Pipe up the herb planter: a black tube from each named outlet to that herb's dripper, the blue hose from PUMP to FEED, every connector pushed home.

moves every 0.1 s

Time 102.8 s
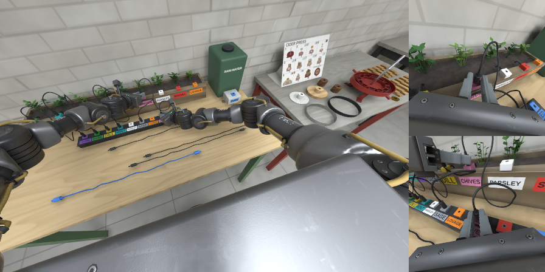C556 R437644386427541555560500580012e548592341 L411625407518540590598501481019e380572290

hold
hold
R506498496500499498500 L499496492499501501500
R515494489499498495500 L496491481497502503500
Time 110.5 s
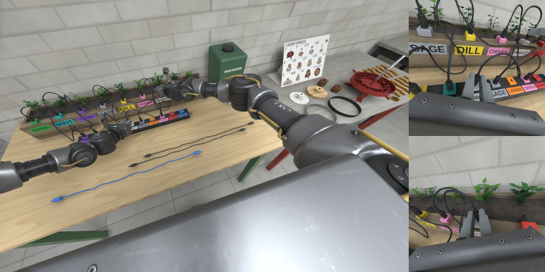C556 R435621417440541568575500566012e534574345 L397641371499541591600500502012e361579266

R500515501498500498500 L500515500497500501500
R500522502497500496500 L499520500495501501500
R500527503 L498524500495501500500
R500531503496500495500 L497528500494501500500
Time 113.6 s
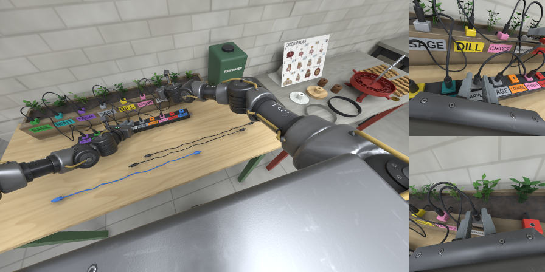C556 R435624417440542569575500566022e533576344 L397643371498542591600500502022e362580267

R503499496 L500500498
R510495487499499498500 L500498492
R519489478498496494500 L500496486498501502500
R528481468497493488500 L502492480493505505500
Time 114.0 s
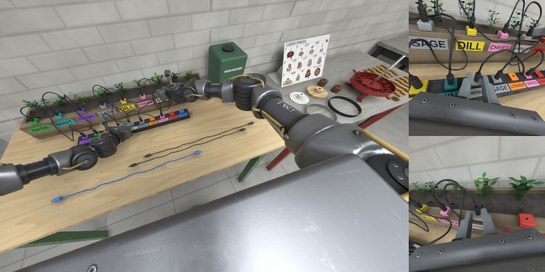C556 R438623413440544567575499566022e540573347 L397643369498542591600500502022e360579264

R535477461496490483500 L503489476487509508500
R539476459495488480500 L503489473483512511500
R543481461494487479500 L503491472482513512500
R548487464494487478500 L504492472481513513500
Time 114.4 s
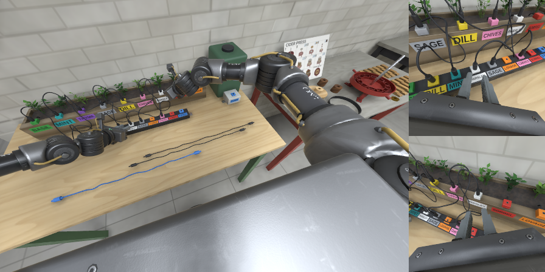C556 R455613395445564554560485579022e556558352 L398638358504561579598514484022e354565262

R553495468494488478500 L506493472480513513500e502461513
R558502474494488478500e524468501 L508494472480513513500
R561510479494487477500 L509495471479513514500
R562515482494487477500 L509496470479513514500
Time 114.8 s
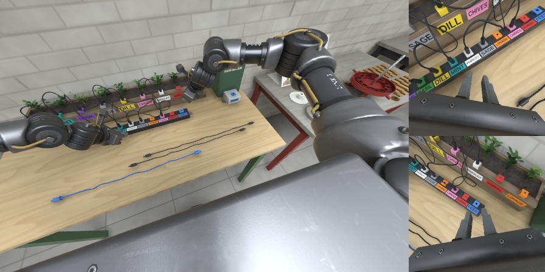C556 R479613384460582540537475589022e567545353 L401635345504581558589524460022e356550268

R562518485494488477500 L510498471480513514500
R561519486494488478500 L511500472480513513500
R562520486494487477500 L512500471479514513500
R562519486494487478500e510483497 L513501471479513514500
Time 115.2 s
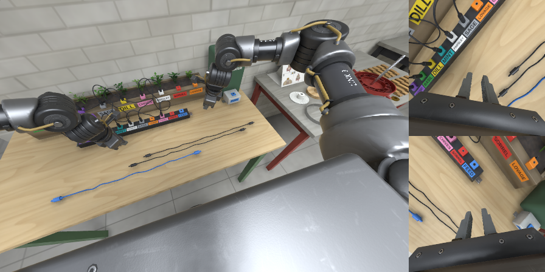C556 R504621378482594528512474596022e575541351 L406635333496594533574525437022e365540279

R562519486494487478500e506479497 L514503471480513514500
R562518486494488478500e503480497 L514505472480513513500
R561519486494488478500e502489498 L513507473480513513500
R560519486494488478500e497491499 L512511475480513514500e547500534
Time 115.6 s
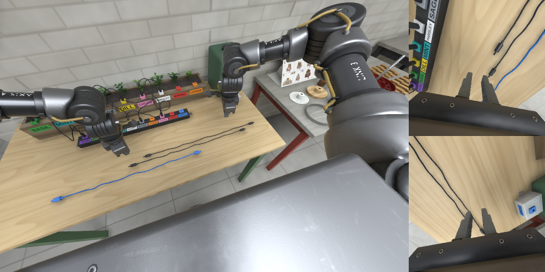C556 R530629372508598519487482598022e577534350 L411637321481598507555517418022e380536293

R558523487494488478500e492499501 L511517477480513514500e553502534
R549532489495488479500e484514505 L508522484481513513500e555509530
R537538491496489481500 L505524491484511511500e547517524
R519532495497493487500 L502519497491506506500
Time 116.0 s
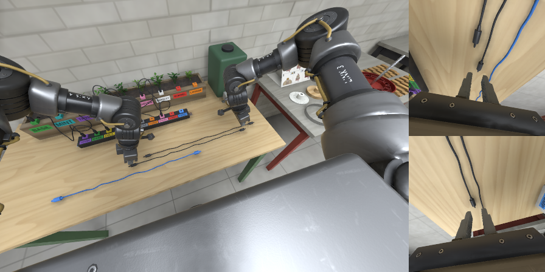C556 R551642367534593516467496594022e572539352 L415645314462592487537502407022e401540306

R506522499499497493500 L500512499
R500511499500499498500 L499506499
R500504499
R501501500500500500500
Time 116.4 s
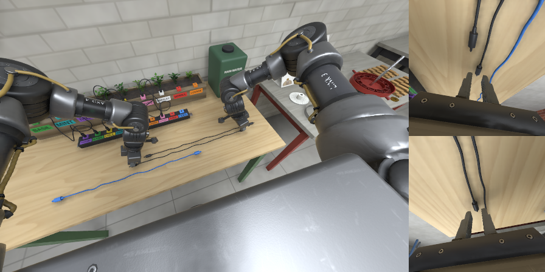C556 R553649367539591516464500593022e569544352 L415649314460591485536500407022e404544307

R500501500 L501500500
hold
hold
hold
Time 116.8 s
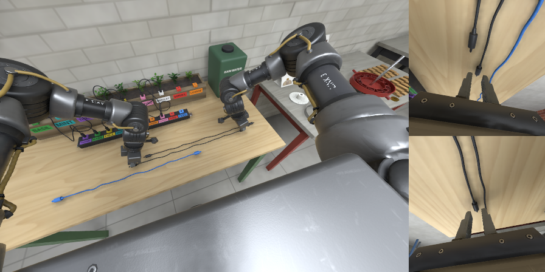C556 R553649367539591515464500593022e568545352 L415649314460591485536500407022e404544306

R500507499 L500507499
R501515499 L501514499
R500517499499500500500 L501516500
R499513500 L500513500
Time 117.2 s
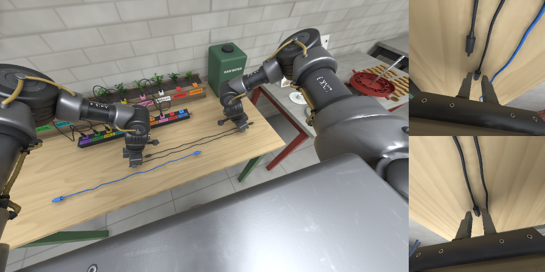C556 R553654366539591515464500593022e567548352 L415654314460591485536500407022e405547307

R500507500 L500507499
R500502500
L500500500
hold
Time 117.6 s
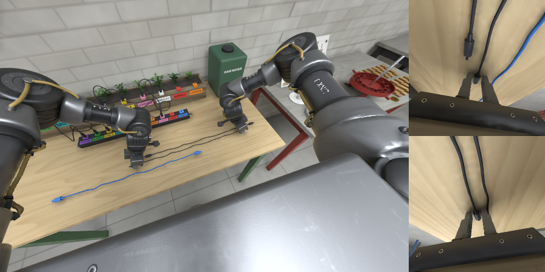C556 R553656366539591515464500593022e567550353 L415656314460591485536500407022e405549307

R500500500
hold
R500500500500500500478 L500499500500500500478
hold
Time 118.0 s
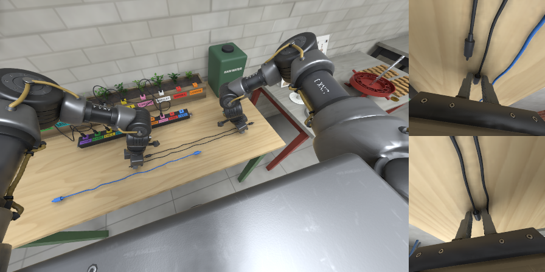C556 R553656366539591515464501593022e567550352 L415656314460591485536500407022e405549307

hold
hold
hold
hold
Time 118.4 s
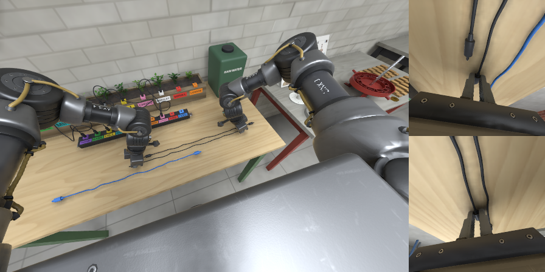C556 R553656366539591515464501593012e567550353 L415656314460591485536500407012e405549307

R499493500501501502500 L499493501501499499500
R498482501501502504500 L498480502503497497500
R492471504502505508500 L495465508507495495500
R482463507503508513500 L491453516511492493500
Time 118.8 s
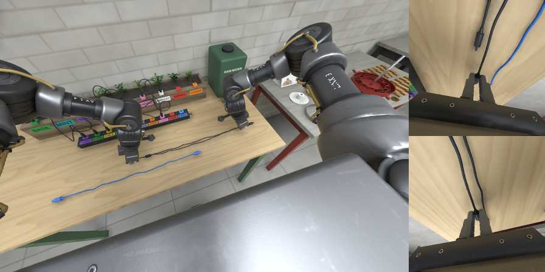C556 R550648367532594515469495595012e571545352 L414645316466593490541505409012e399542304

R474459511504510516500 L487448524514490491500
R471459514504510517500 L484449529515490490500
R469460515504510518500 L481452534515490489500e464465467
R467462516505511518500 L479457539515490489500
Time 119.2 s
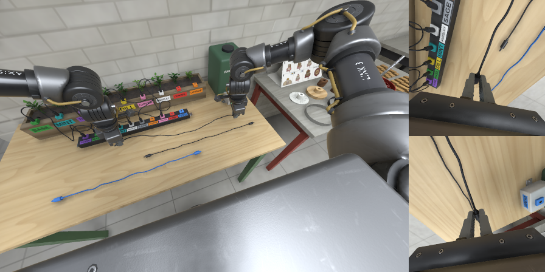C556 R538630373510598518486484598012e581533349 L407624329481598507555517418012e383524293

R464466517505511518500e511484494 L477462544515489490500
R460469519505511518500 L474468548515489490500
R457474521505510518500 L472474551515490490500
R456479521504510519500 L470477553516490490500
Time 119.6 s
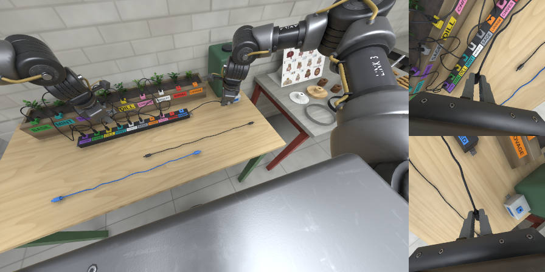C556 R521617382488596525507476597012e584528348 L395610350493596526570523433012e374521283

R454482522504511519500 L474479555517489490500
R454484523505511519500 L481482557517489489500
R453486523506511519500 L499489554516489489500
R453488523505511519500 L525500546516489490500e507517513
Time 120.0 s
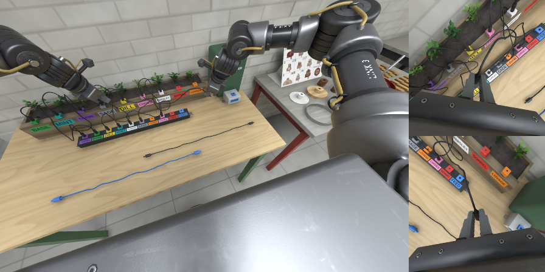C556 R503611390469589534527474593012e581532349 L390603370501589545582525449012e371526283

R453488523505511519500 L546510536516489490500e509520515
R454488522505511518500 L557515525516490490500
R454488522505511518500 L561517518516490490500
R454487522505510518500 L560518515516490489500
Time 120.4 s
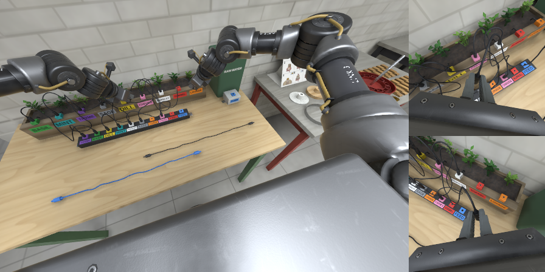C556 R480605401452574547550480584012e573538351 L413609384504574567593521471012e375535289

R455490525506510519500 L560519516516490489500
R458494529506511519500 L559518517516489489500
R466500535505511518500e477526502 L558519516515490490500e529535522
R477508540505510518500e481529501 L555521514515490490500e534536520
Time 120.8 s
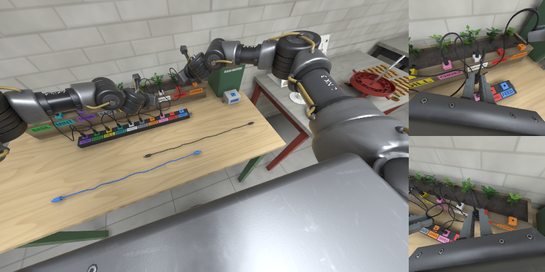C556 R464603414443557559567491574012e563548353 L438617391503557582599511489012e385550297

R486519539505510516500e485538498 L546530509515490490500
R493532533505509514500e485545496 L532544503514491491500
R497535523504506510500 L518545499510494494500
R499529510502503505500 L507535497
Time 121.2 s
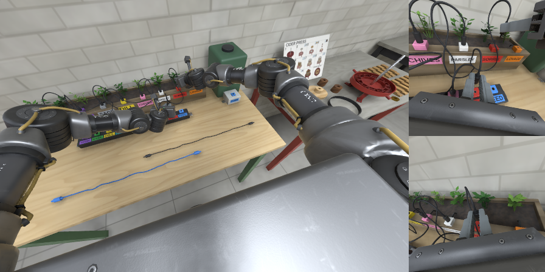C556 R461615427441543568575500566012e557564351 L450634392498543590600500502012e398567302

R500517502 L502520498
R500508498 L500510498500500500500
R500504499 L501504498
L500502499
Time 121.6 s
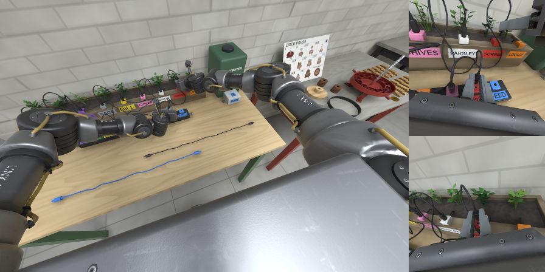C556 R461618427441542569576500565012e555567351 L450638392498542591600500502012e400571302

hold
hold
hold
R501499499
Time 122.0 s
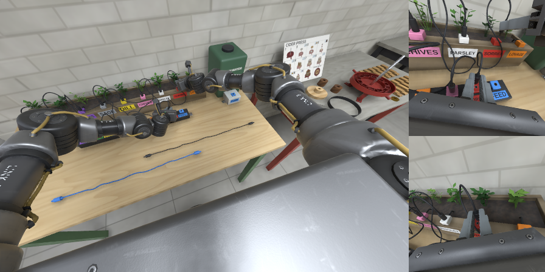C556 R461619427441542569576500565012e555568351 L450638392498542591600500502012e400571302

hold
R499502498 L502501500501500500500
R496504496501500501500 L505504499502500500500
R496506496 L505506498
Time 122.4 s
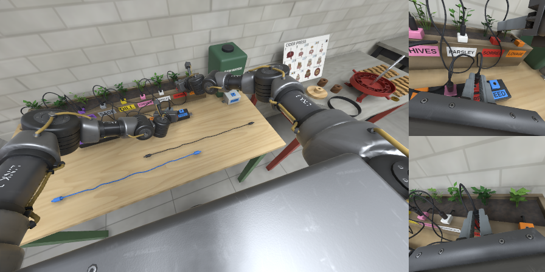C556 R460619426441542569576500565012e555568350 L451639392498541591600500502012e401572302

R498506499 L503506499
R500509501499500499500 L500509500499500500500
R500513501498499499500 L499511500498501500500
R500516501498499498500 L499514500497501500500
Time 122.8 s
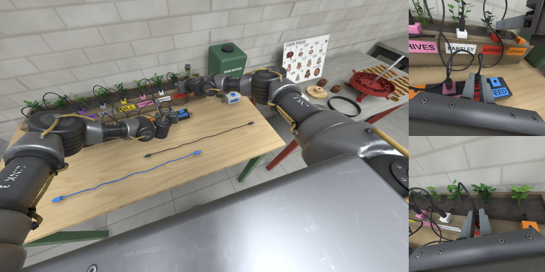C556 R460622427440541568575500566012e553570351 L451642392499542591600500501012e402574303

R501523501497500497500 L500519501496501501500
R501528502496500496500 L499522501495500501500
R501531503495500495500 L499526501494501501500
R501533503 L499524502
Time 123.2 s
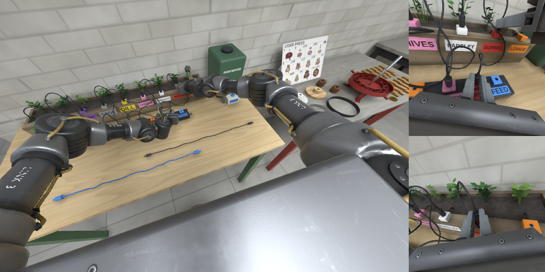C555 R459624429440541569576500566012e551572352 L451644395499542591600500501012e403576305

R501532503494500495500 L499524502494501500500
hold
hold
hold
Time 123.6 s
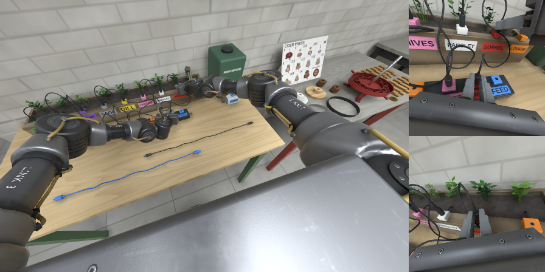C555 R459625429441542569576500565012e550573352 L451644394499542591600500501012e403577305

R501515502498499498500 L499512501497500501500
R500504500500500500500 L500503501500500500500
R501499499500500500500 L500499501500500500500
R500496499501500500500 L500497501500500500500
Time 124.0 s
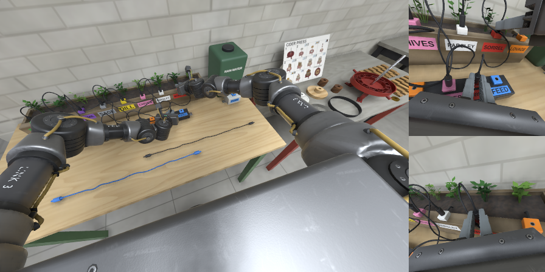C556 R460624425440541569575500566012e554571349 L452643391499541591600500501012e403575302

R500499499500500500500 L500499501
R500502500 L500501501500500500500
R501502500499500500500 L500502501
hold
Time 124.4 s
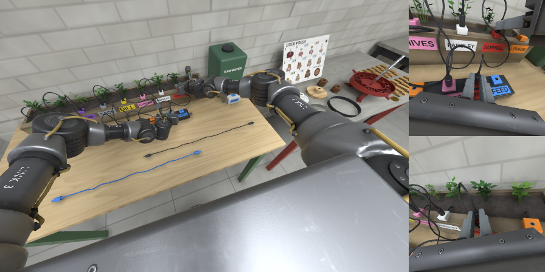C556 R460624426440541569575500566012e553572350 L451644392499541591600500501012e403575303

hold
L500500501
R500503500500500499500
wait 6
R501503500499500500510 L500500500500500500510
hold
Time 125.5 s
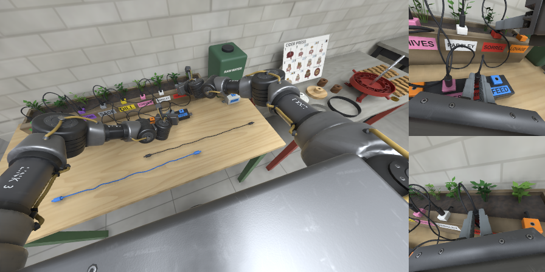C556 R460624426440541569575500566012e554572350 L451644392499541591600500501012e403575302

hold
R500501500
L500501500
R504497493500499498500 L500499495
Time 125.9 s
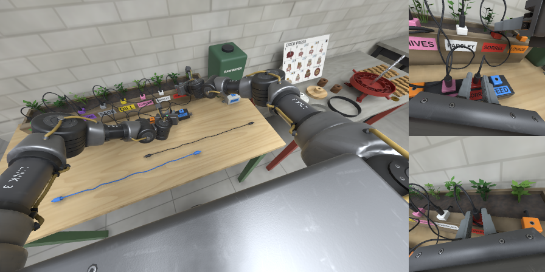C556 R460625426440542568576501566022e554572350 L451644392499541591600500501022e403575302

R513491484500498496500 L500497488
R524483473498495491500 L500493479494503503500
R532476463496490484500 L500489472487508509500
R538474459494487479500 L499486468482513512500
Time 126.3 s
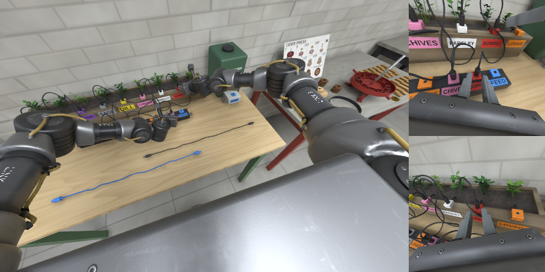C556 R467620417441549564572495570022e567562351 L451642385500546589600503498022e397571300

R542477457494486477500 L497487465480515514500
R547485460494486476500 L494490464479514514500e490468501
R553493465493486475500 L492492464478514515500
R558502472493487476500e522465493 L490494465478514515500
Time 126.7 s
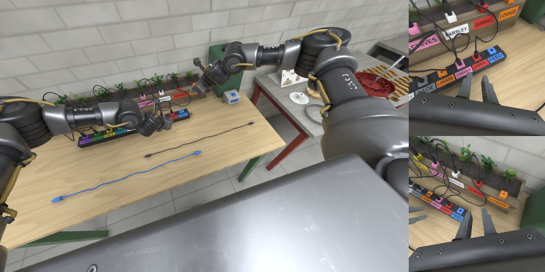C556 R489612399452574547549478585022e580543351 L450637369505573569593521471022e391558301

R561509477493487476500 L488495465478514515500
R561515482493486476500 L485497465478514515500
R562519485493486475500 L483499464478514515500
R561522486493486475500 L482501465478514514500
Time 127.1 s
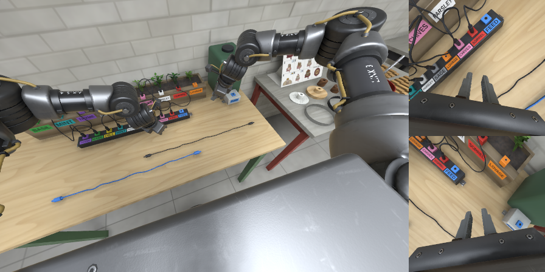C556 R511617391469589534526474593022e587535348 L445635356501589546582526448022e393546302

R562522487494486475500 L482502465478514515500
R563522487494486476500e502493498 L482502466478514515500
R563521486494487476500 L482502466478514515500e521485508
R562521486494487476500 L482505466478514515500e526483509
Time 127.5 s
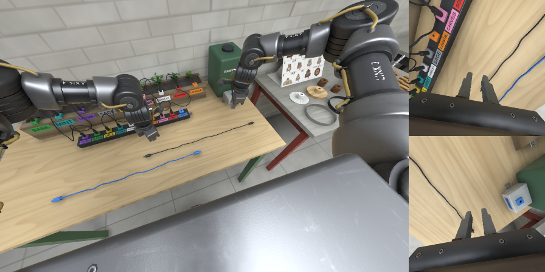C556 R540627385501598521494479598022e589532347 L436636339486598515560521423022e399540304

R561523486493486476500 L482510467478514515500e533488511
R556530488493486476500 L484518471478514515500e541497513
R547538490494487476500 L488526479479513514500e546514514
R532538493496490481500 L493526488485510511500e539520511
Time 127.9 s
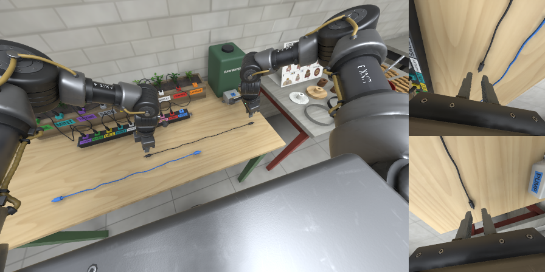C556 R564640380531594515470494595022e585537349 L430643328466593490540505409022e415539310

R514530497498494489500 L498519495492505505500e521516506
R503518499499497495500 L499510498e507509502
R499508499 L499505499500500501500
R500503499
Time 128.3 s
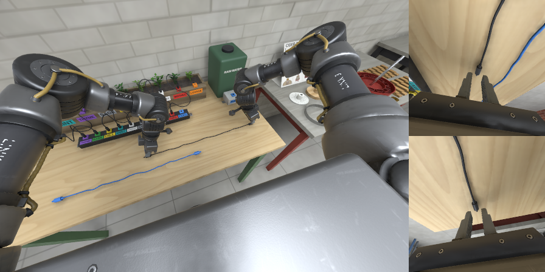C556 R568649379539591515464500593022e579544351 L429649326461591485536500407022e421545311

hold
hold
hold
R499501500 L500501499
